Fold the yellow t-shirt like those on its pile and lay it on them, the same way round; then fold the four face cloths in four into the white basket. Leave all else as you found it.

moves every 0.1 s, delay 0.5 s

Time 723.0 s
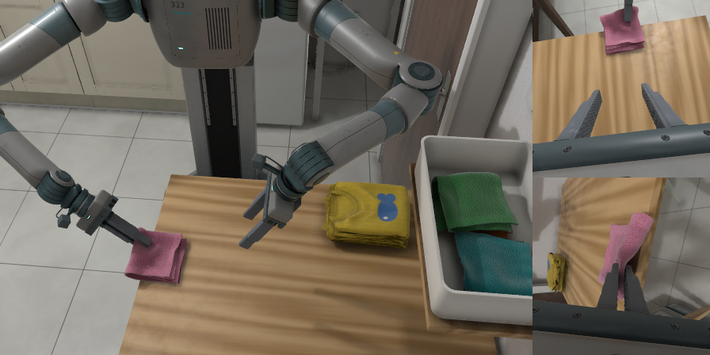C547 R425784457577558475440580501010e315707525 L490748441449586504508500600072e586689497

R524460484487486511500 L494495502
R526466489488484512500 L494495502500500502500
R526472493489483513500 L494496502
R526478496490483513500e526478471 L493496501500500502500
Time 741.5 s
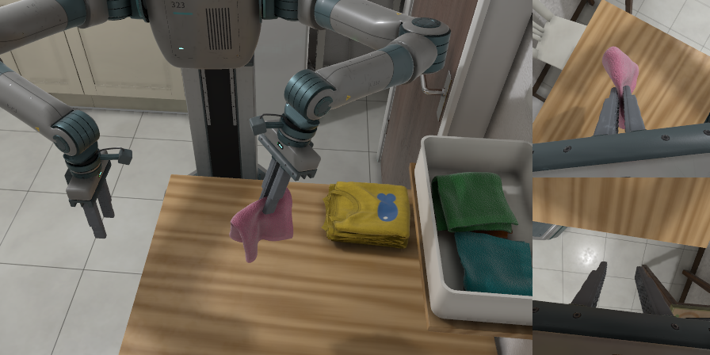C547 R411742440500600493492493401051e344657495 L503710426471594481444499583009e584660497

L546455480498486497500
L547455480499486496500e491477502
L547456480499486496500e489477502
L547458480498486496500e487477500
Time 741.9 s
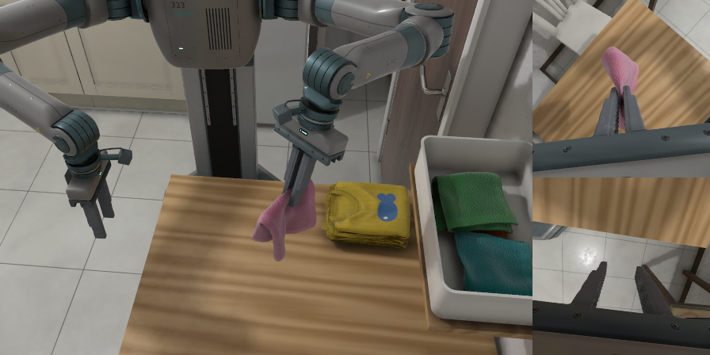C547 R411742440500600493492493401051e344657495 L516697420478595476428501570009e584653500

L548462482498485496500e488482500
L549467483498486496500e488484499
L548471485497486497500e491487500
L547475486495487497500e495490501
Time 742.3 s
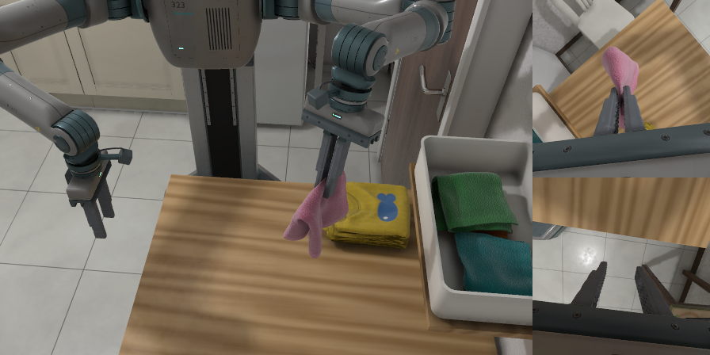C547 R411742440500600493492493401051e344657495 L531683414485595472419504558009e584647501

L546478487494488497500e497492502
L546480488494488497500e497494501
L547484488494488497500e498495501
L549488488494488497500
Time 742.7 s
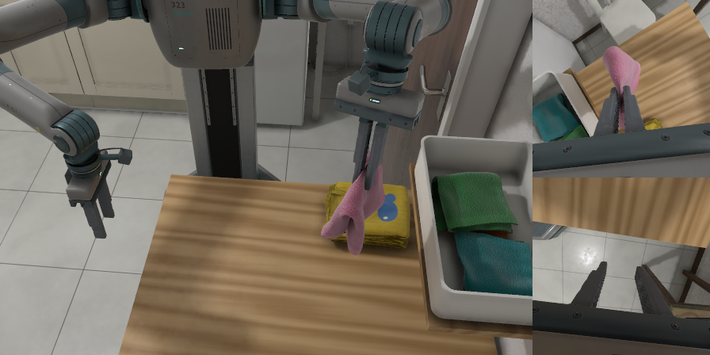C547 R411742440500600493492493401051e344657495 L546671408492595469411507545009e581640502

L554494488494489496500
L559498488494490495500
L564502488495491494500
L567504487495491494500
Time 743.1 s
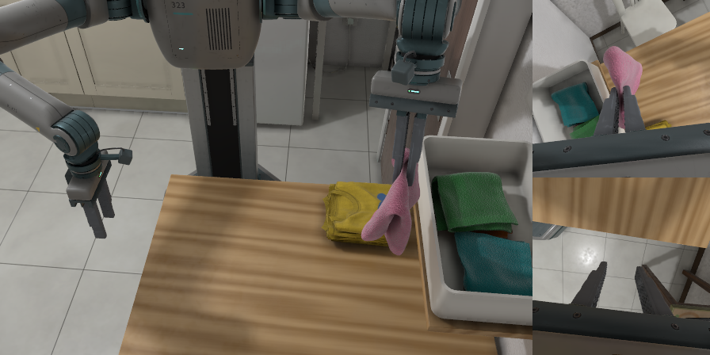C547 R411742440500600493492493401051e344657495 L562664403499593464406512533009e580637503

L565506488494491494500e500506496
L559508489494491493500e500506496
L551510492496493494500
L544514494499495495500
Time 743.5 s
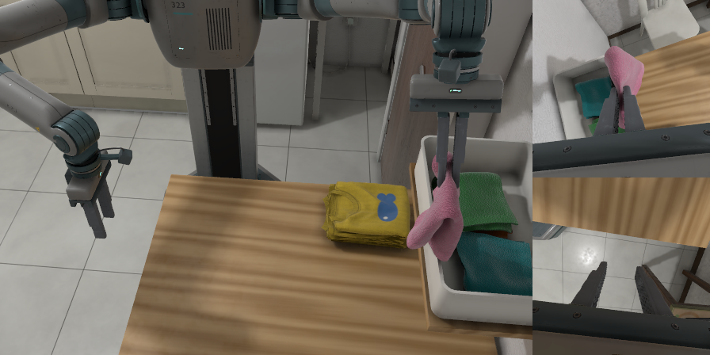C547 R411742440500600493492493401051e344657495 L579662399507591459404517521009e582636504

L537519494501497495500
L532525494502498495500
L526530496502498495500
L522532498502498496500
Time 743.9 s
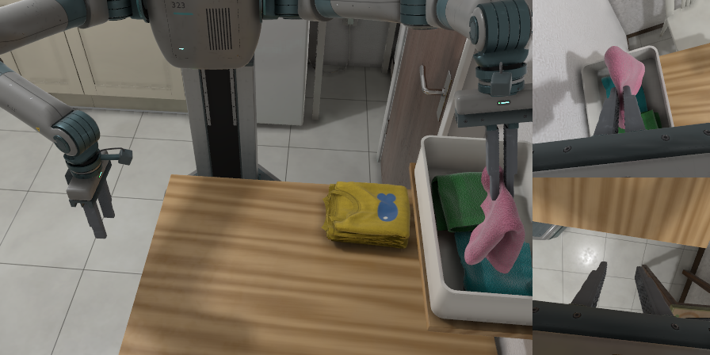C547 R411742440500600493492493401051e344657495 L600665395516588455404524511009e583638504

L514523500
L507513502
hold
hold
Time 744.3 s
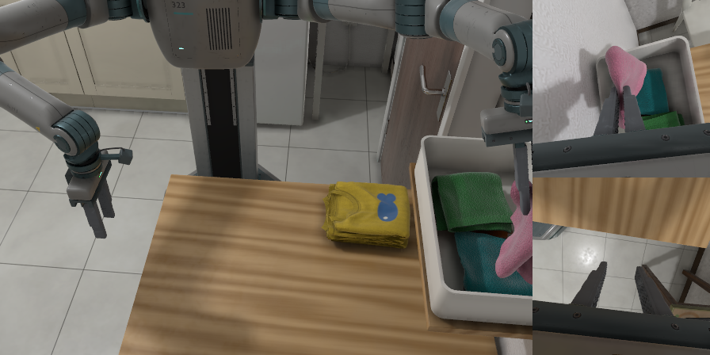C547 R411742440500600493492493401051e344657495 L613672392522588457404528509009e580641501

L498498502500500499500
hold
hold
L499499502
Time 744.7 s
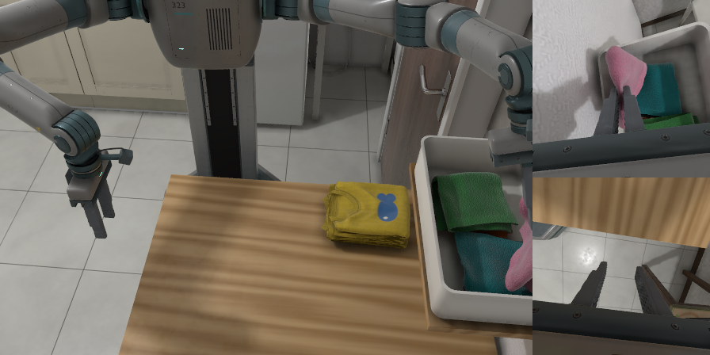C547 R411742440500600493492493401051e344657495 L618680392524588459405530508009e580646499

hold
hold
hold
hold
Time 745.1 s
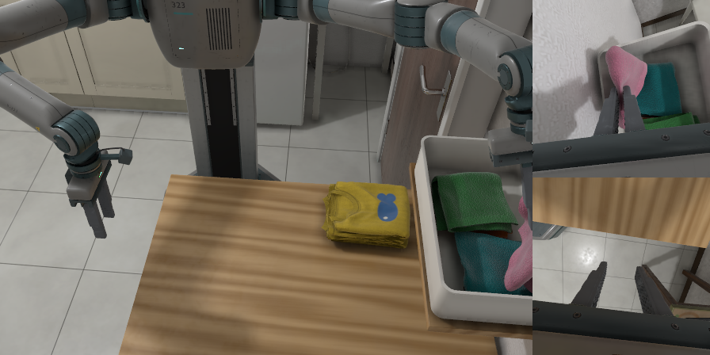C547 R411742440500600493492493401051e344657495 L618680392524588459405530509009e580646499

hold
L498503502500499498500
L497507503500499497500
L496511503500499496500
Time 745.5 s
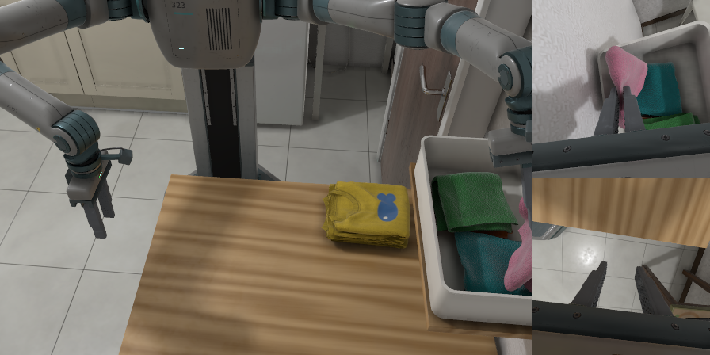C547 R411742440500600493492493401051e344657495 L618680392524588459405530509009e580646499

L494512503500499496500
L490512503500500496500
L486511504500500496500
L481510504500500495500e506501503
L478510504500500495500
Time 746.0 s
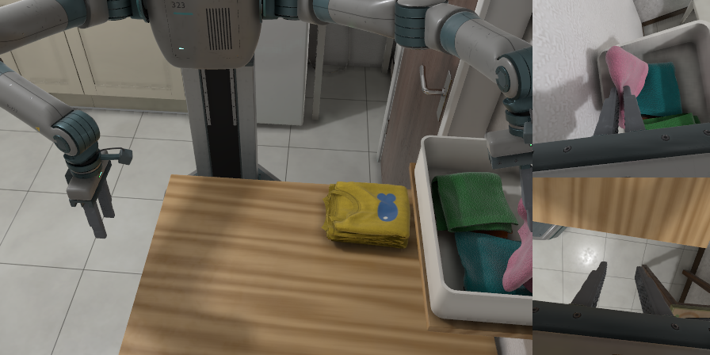C547 R411742440500600493492493401051e344657495 L617681392526588459405531508009e581647499

L477509504500500496500
L478510504500500497500
L480510504499500497500
L482511504499500497500
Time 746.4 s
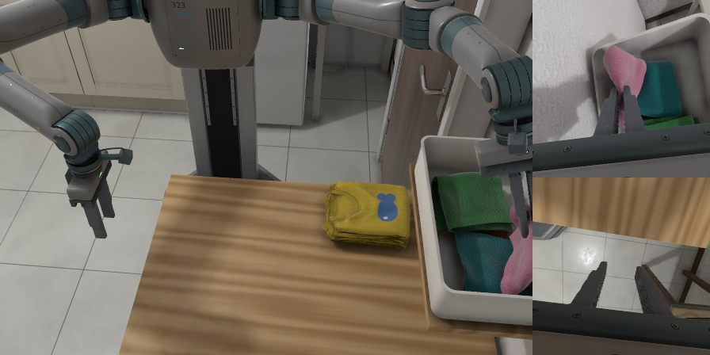C547 R411742440500600493492493401051e344657495 L615685392529587459407535508009e585649502

L484512503
L486512503500500499500
L488514502
L490514502500500501500
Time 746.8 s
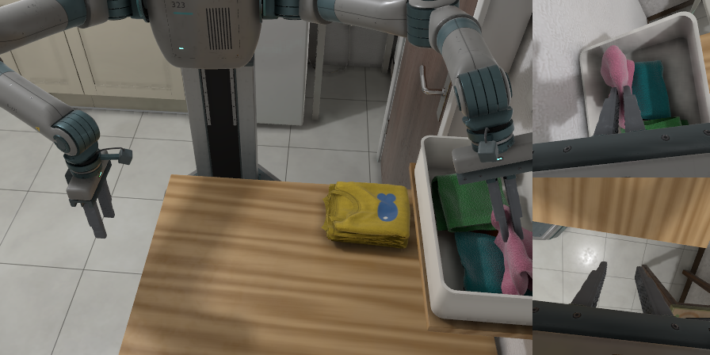C547 R411742440500600493492493401051e344657495 L608689392533585459408539508009e588649504

L493511502
hold
hold
hold
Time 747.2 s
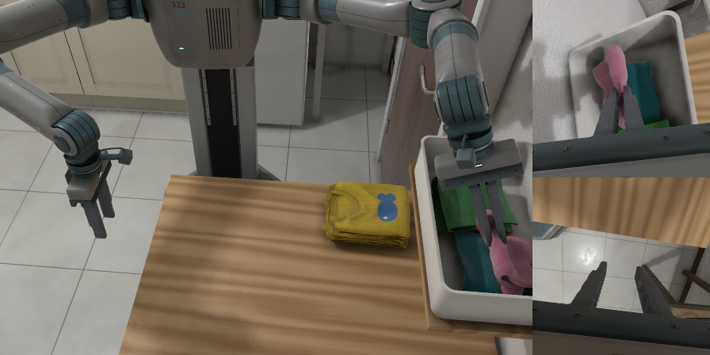C547 R411742440500600493492493401051e344657495 L603693393535584459409541508009e590650505

hold
L503489501500500501500
L505480500500500503500
L506472500501500505500
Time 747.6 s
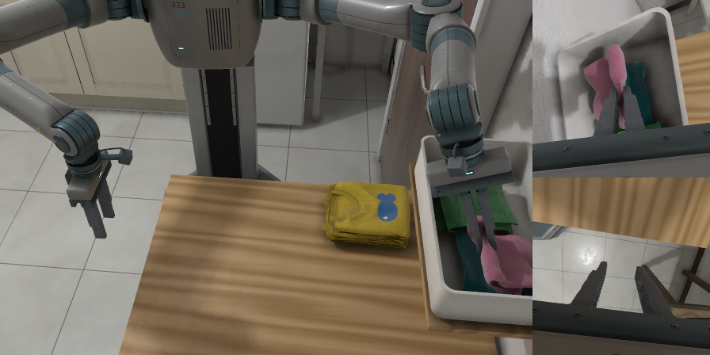C547 R411742440500600493492493401051e344657495 L601697393534585459409540508009e591652505

L504470501501500506500
L499468501500500509500
L494468502500500512500
L489471502500500515500
L485476503500500516500
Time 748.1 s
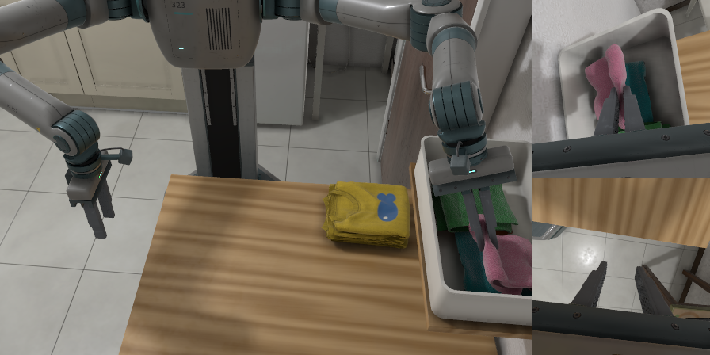C547 R411742440500600493492493401051e344657495 L601695393532585459408539508009e590652505

L480484504500500516500
L477492504500500516500
L476497504500500515500
L478500504500500515500e496502497
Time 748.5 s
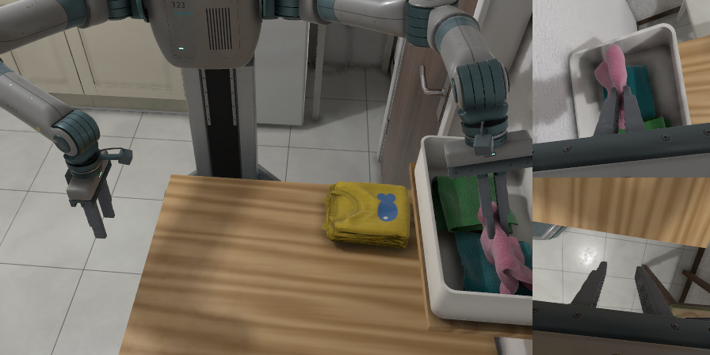C547 R411742440500600493492493401051e344657495 L602686393524588460405530509009e587648503

L483503504500500513500
L489505504500500510500
L494508503501500507500
L498511502
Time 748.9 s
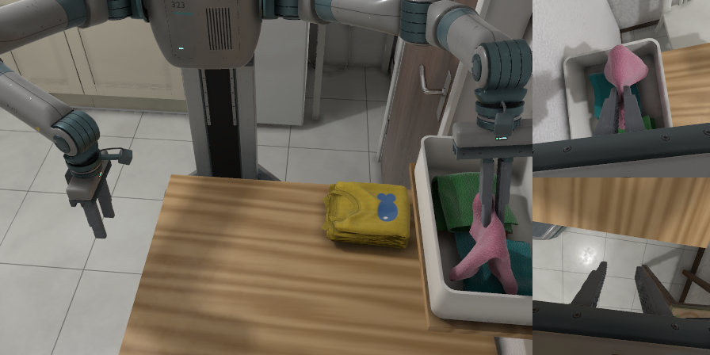C547 R411742440500600493492493401051e344657495 L597680393508591460401513509009e584646501

L499512502502500503500
L501512502
L505510502
L510509501500500500500
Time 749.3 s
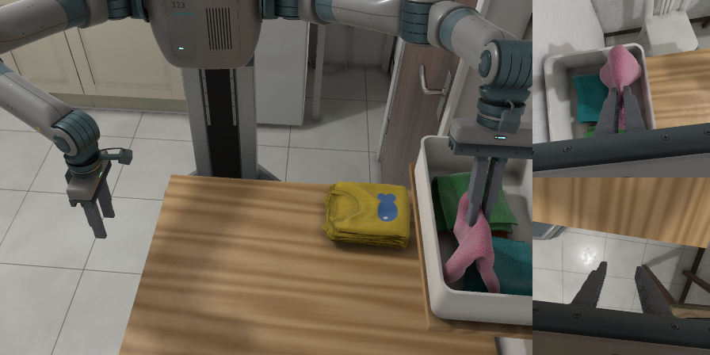C547 R411742440500600493492493401051e344657495 L591681394496591459400499509009e584647502

L516508501500500498500
L520507500500500497500
L522508500500500496500
L522509499500500494500
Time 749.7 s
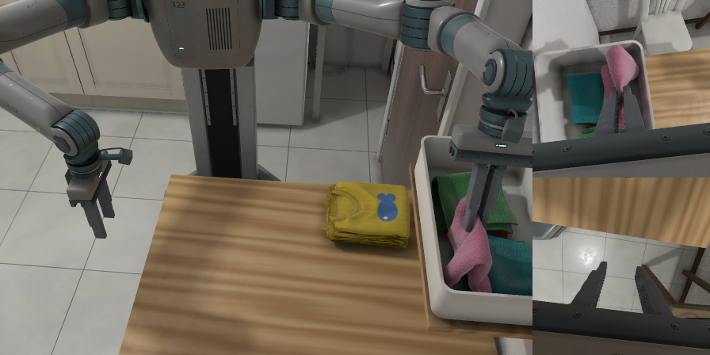C547 R411742440500600493492493401051e344657495 L591685394492592461400495509009e584649501

L521511500500500493500
L520513500500500492500
L519514501500499493500
L518514501500499493500
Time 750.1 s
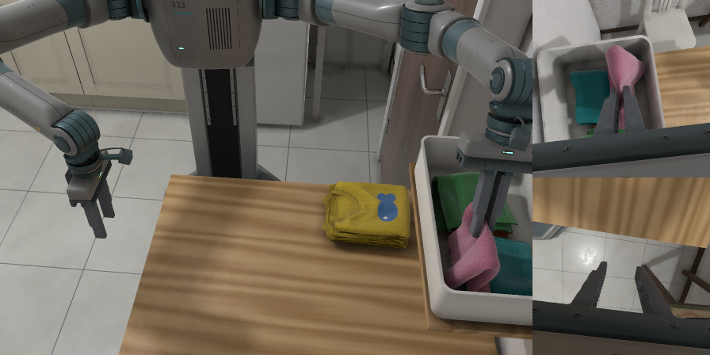C547 R411742440500600493492493401051e344657495 L596688393494592461400497509009e584651500

L516514501499500493500
L515513500499500493500
L510509501
L505504501500500496500
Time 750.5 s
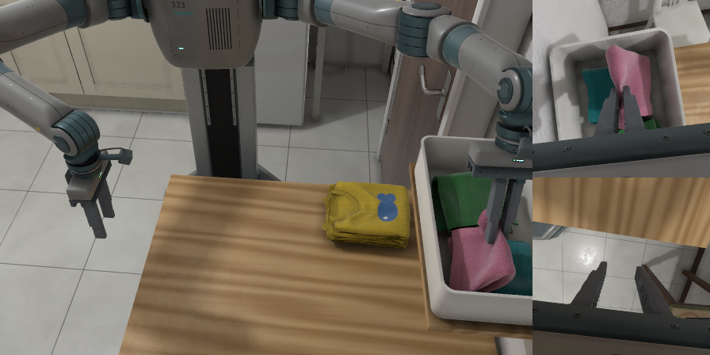C547 R411742440500600493492493401051e344657495 L603692392500592462400504509009e583652499

hold
L499499502
hold
hold
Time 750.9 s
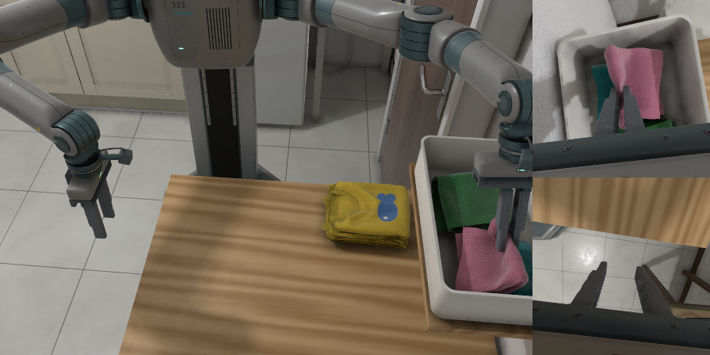C547 R411742440500600493492493401051e344657495 L609697392507592461401511509009e585655499

hold
hold
L499498503
hold
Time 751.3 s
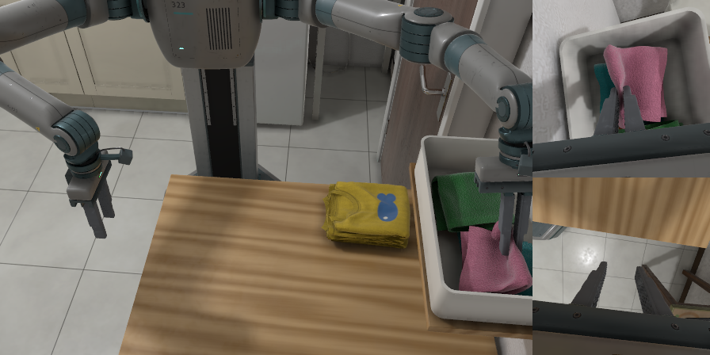C547 R411742440500600493492493401051e344657495 L611698392509592462401514509009e585655499

hold
L498498503
hold
hold
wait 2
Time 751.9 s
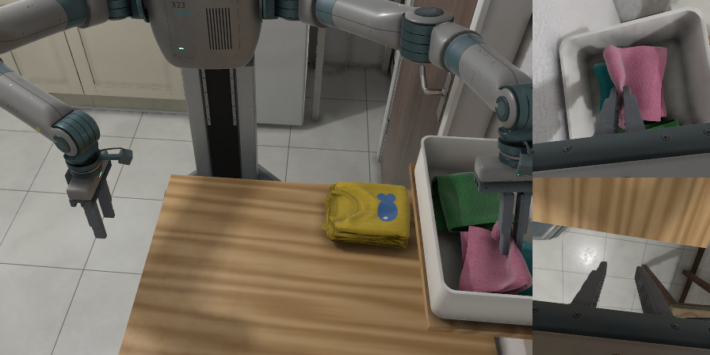C547 R411742440500600493492493401051e344657495 L611698392509592462401514509009e585655499

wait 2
L496490503500500500500
L492480503500500501500
L488471503500500502500
L486466504500500502500
L483460504499500503500
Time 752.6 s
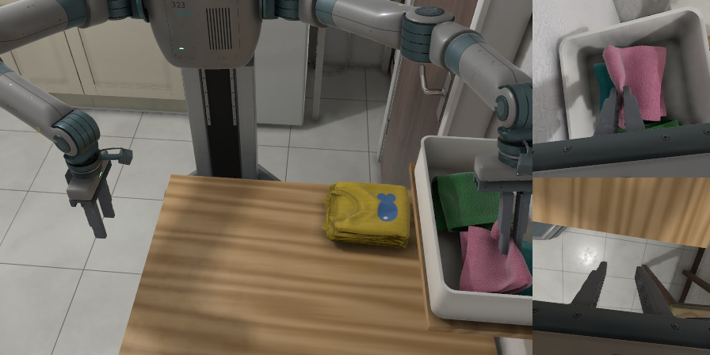C547 R411742440500600493492493401051e344657495 L611698392509592462401514509009e585655500

L482456504499500504500
L480457504499500504500
L478462505499500504500
L476473505499500504500
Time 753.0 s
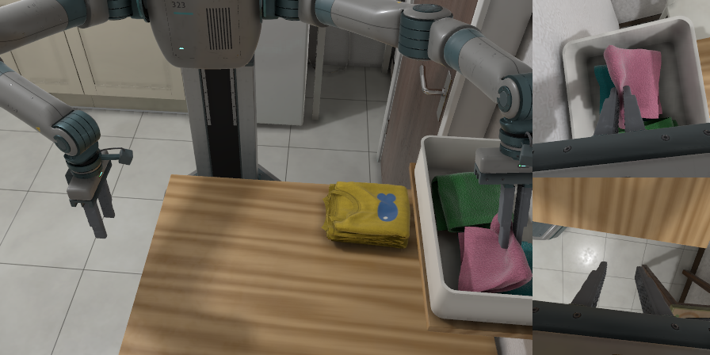C547 R411742440500600493492493401051e344657495 L609692392507592462401512509009e584653499

L474483506499500505500e499492501
L472492506500500506500e506497507
L472496507500500506500e509500507
L474498506499500506500
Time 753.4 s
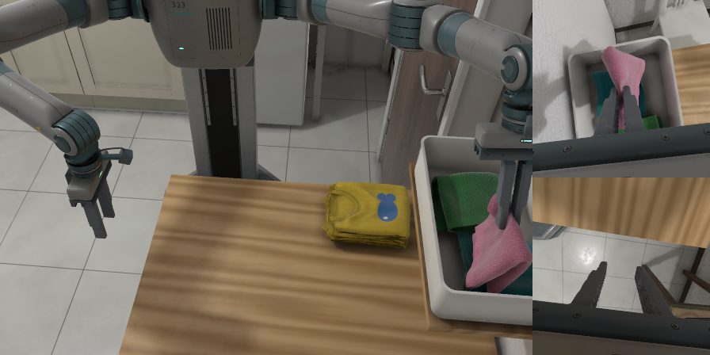C547 R411742440500600493492493401051e344657495 L603679393503592461401507509009e577646496

L478499506499500506500
L483500504500500505500
L489503503500500504500
L493507503500500504500
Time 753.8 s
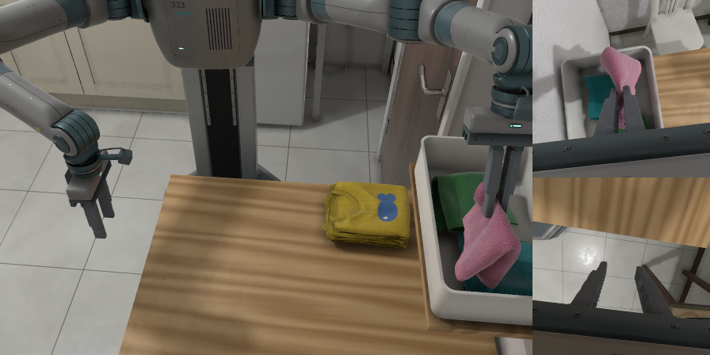C547 R411742440500600493492493401051e344657495 L595674393499592460400503509009e577642498

L495510503
L497508503500500503500
hold
hold
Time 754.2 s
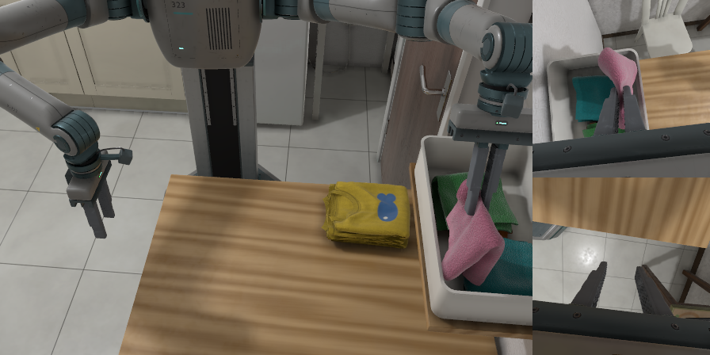C547 R411742440500600493492493401051e344657495 L589674394494591460400498509009e581643501

hold
hold
hold
L499499502
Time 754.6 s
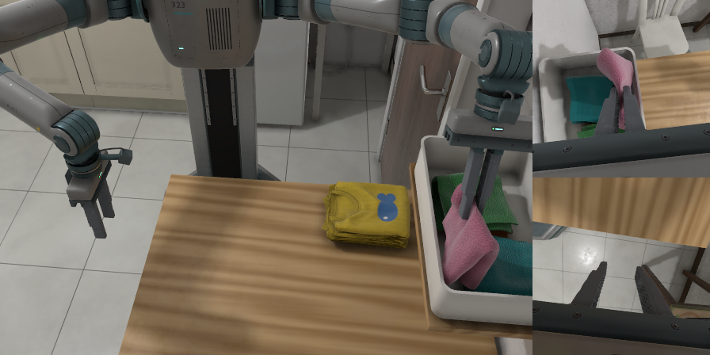C547 R411742440500600493492493401051e344657495 L588677394492591460400495509009e583645501

hold
hold
hold
hold
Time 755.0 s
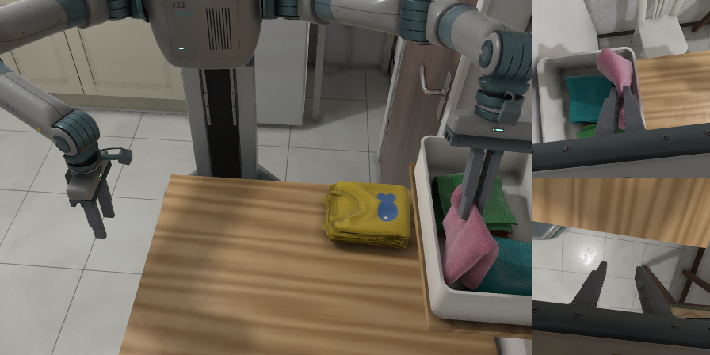C547 R411742440500600493492493401051e344657495 L588677394492591460401495509009e583646501

hold
hold
hold
hold
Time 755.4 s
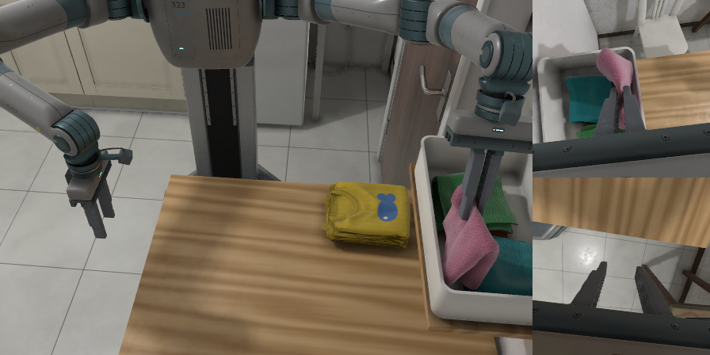C547 R411742440500600493492493401051e344657495 L588677394492591460401495509009e583646501

hold
hold
hold
hold
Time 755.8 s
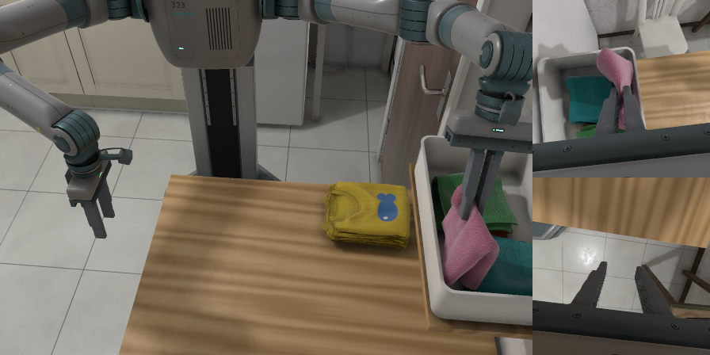C547 R411742440500600493492493401051e344657495 L588677394492591460401495509009e583646501

hold
hold
hold
hold
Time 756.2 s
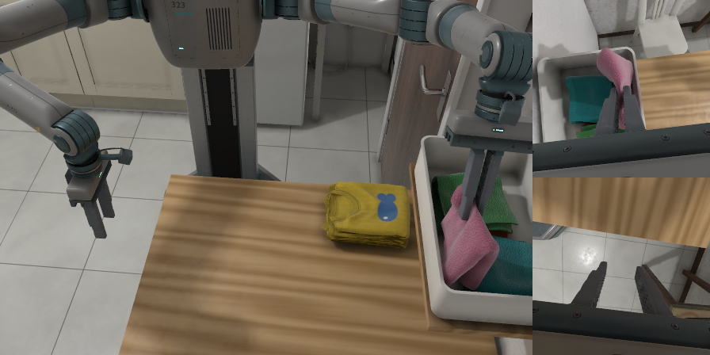C547 R411742440500600493492493401051e344657495 L588677394492591460401495509009e583646501

hold
hold
hold
hold
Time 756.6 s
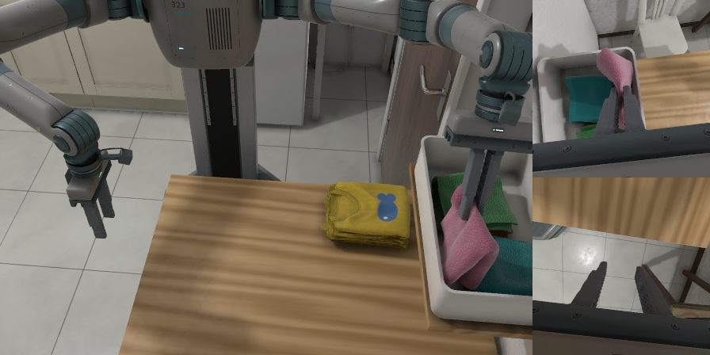C547 R411742440500600493492493401051e344657495 L588677394492591460401495509009e583646501

hold
hold
L494499503499500503500
L490499503498500506500
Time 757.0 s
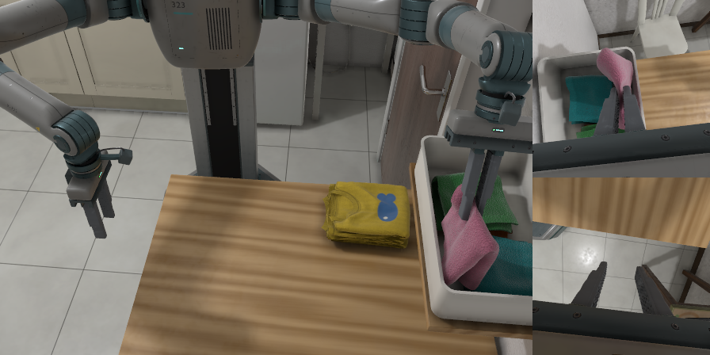C547 R411742440500600493492493401051e344657495 L588677394492591460401495509009e583646501

L488500503498500508500
L489502503498500509500
L493506503
L496510502
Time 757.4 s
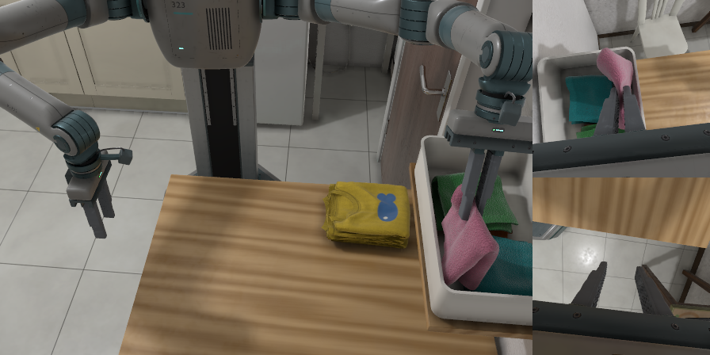C547 R411742440500600493492493401051e344657495 L588677394492591460401495509009e583646501

L498513502
L500516502
L503515502500500500500
L507512501500500499500
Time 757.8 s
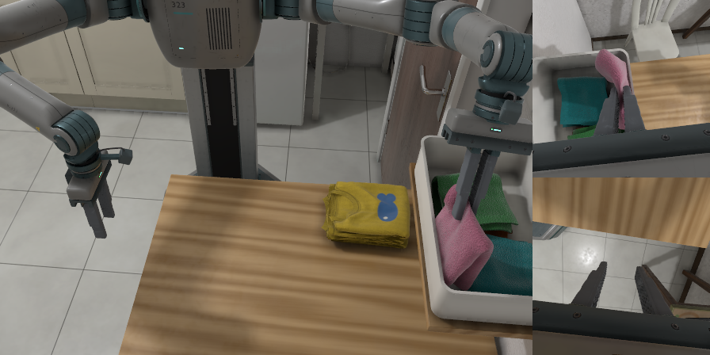C547 R411742440500600493492493401051e344657495 L585678395485589458401488509009e586647503

L511508500499500498500
L515507500499500498500
L517506500500500497500
L517504501500500497500
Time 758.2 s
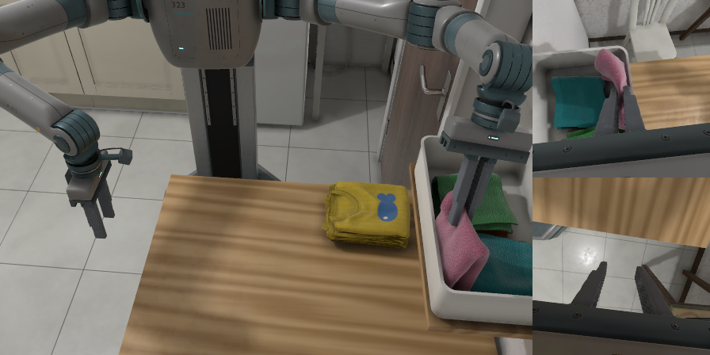C547 R411742440500600493492493401051e344657495 L585682395484589457401486509009e589651504

L516503501501500496500
L516502501501500496500
L516502500501500496500e488496493
L516503500500500495500e491496494
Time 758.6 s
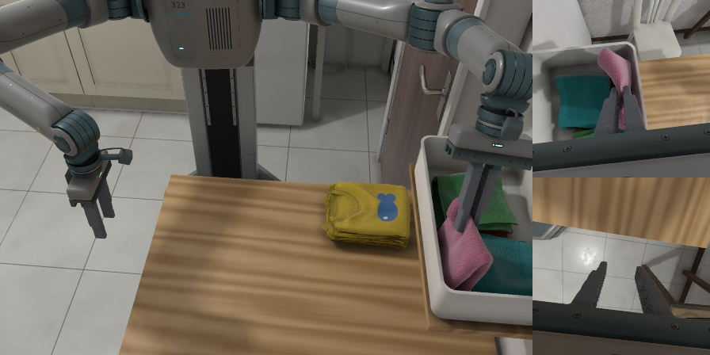C547 R411742440500600493492493401051e344657495 L589686394486589457401488509009e590653504

L516503500500500495500
L516504500500500494500
L515504500500499494500
L515505500500499494500
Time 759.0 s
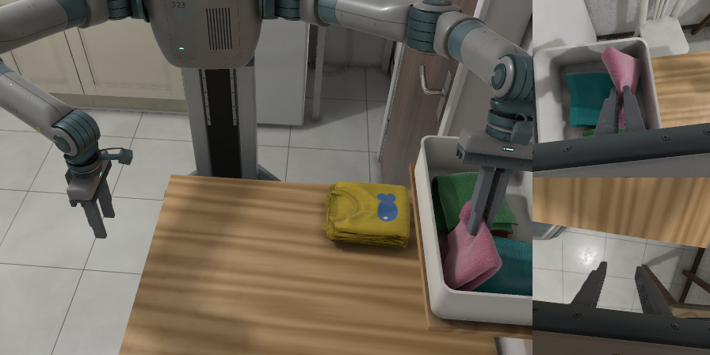C547 R411742440500600493492493401051e344657495 L595687394489590458401492509009e589653503

L514506500500500494500
L515508500500500494500
L515510500500500492500
L516512500501500491500
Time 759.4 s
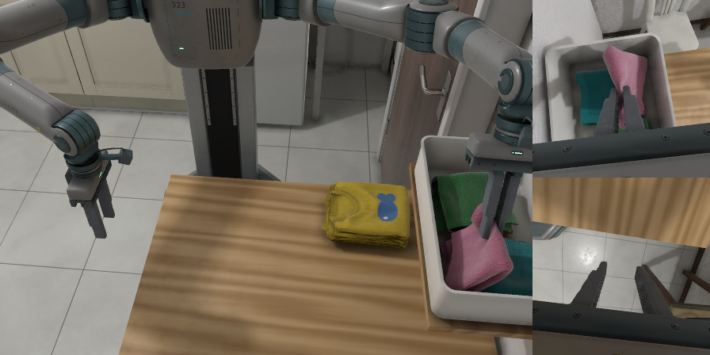C547 R411742440500600493492493401051e344657495 L600689393494591458400498509009e587652502

L516513500501500490500
L516513500500500490500
L511510501
hold
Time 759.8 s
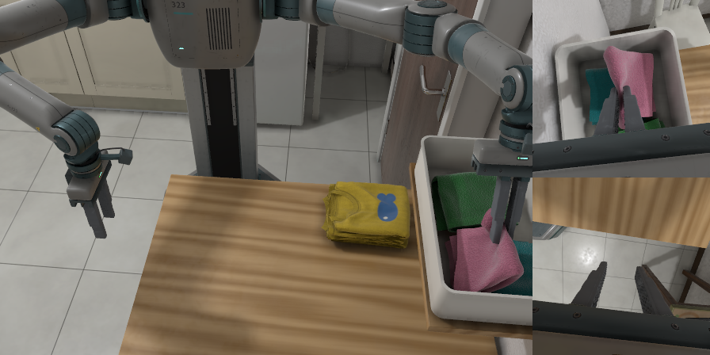C547 R411742440500600493492493401051e344657495 L605692393500591459400504509009e586652501

L501501502500500498500
hold
hold
hold
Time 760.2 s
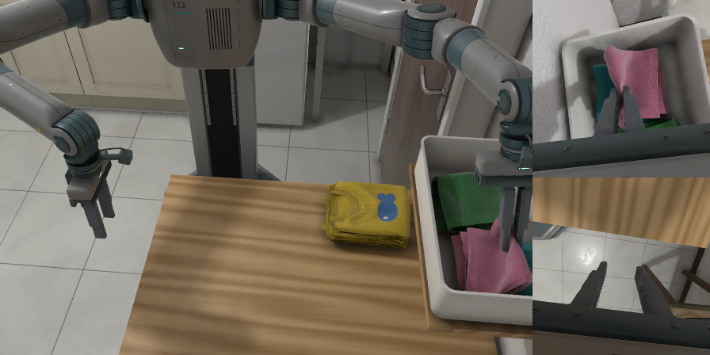C547 R411742440500600493492493401051e344657495 L611696392509591460401513509009e586654501

hold
hold
L502503502500500497500
L505507501500500495500
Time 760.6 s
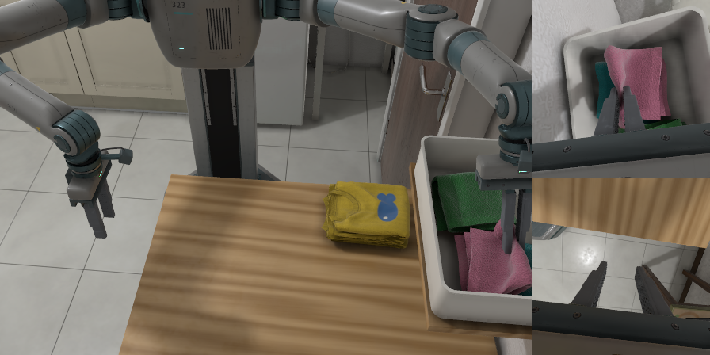C547 R411742440500600493492493401051e344657495 L612697392510591460402515509009e587655501

L508512501500499494500
L508512501500499494500
L506509501500500495500
hold
L501500502500500498500
hold
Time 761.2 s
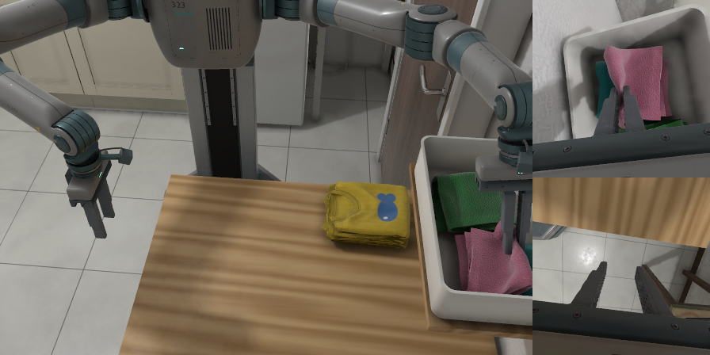C547 R411742440500600493492493401051e344657495 L613698392512591460402517509009e588655501

hold
hold
hold
hold
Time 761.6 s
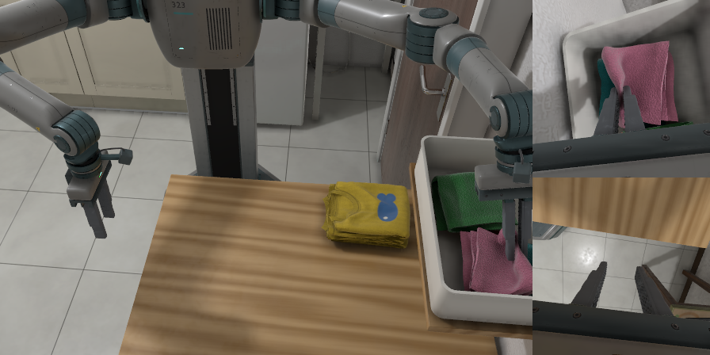C547 R411742440500600493492493401051e344657495 L615702392517590460403522509009e589657502

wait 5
L499498502500500498510
hold
L500498502
L501498502500500498509
L501498501500500498500
L502498501500500497500
L505497502499500495500
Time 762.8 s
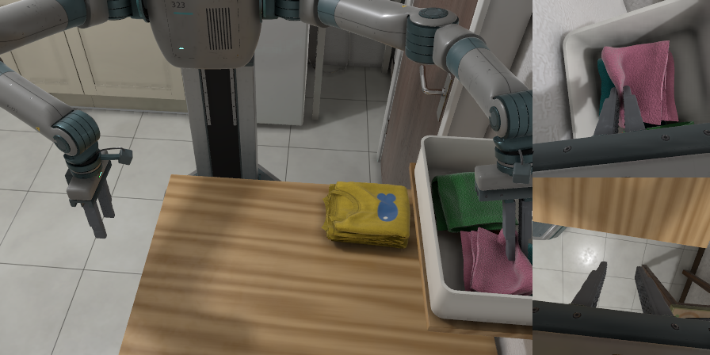C547 R411742440500600493492493401051e344657495 L615702392517590461403522509016e588657502

L508497503499500492500
L513496503498500491500
L514495503499500490500
L515494504499500490500
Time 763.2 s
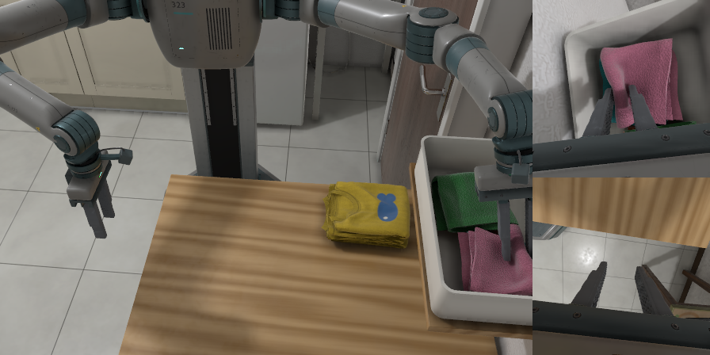C547 R411742440500600493492493401051e344657495 L616702392519590461403524509028e588657502

L513494504499500491500
L511493504499500492500
L507491504499500493500e500496502
L504487504e497493500
